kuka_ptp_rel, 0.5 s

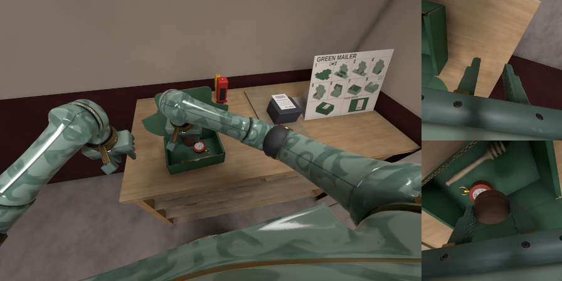R joints 56 8 -61 91 89 -138 134, 476 -30 115, 21 -8 -97, 33 94 -1, 50. L joints 48 36 -48 118 106 -142 114, 431 187 147, 19 2 -98, -1 100 2, 35. Torso joints 404. Base. Head -15 53. Camera 116 -18 573, 58 -16 -80, -26 -97 0

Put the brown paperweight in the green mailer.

R: PTP_REL {A1 -4.84, A2 -4.71, A3 -3.65, A4 -12.60, A5 -18.06, A6 18.67, A7 -13.52}
R: GRIP(43.4)
L: PTP_REL {A1 -0.11, A2 0.06, A3 0.14, A4 0.01, A5 -0.06, A6 0.06, A7 -0.16}
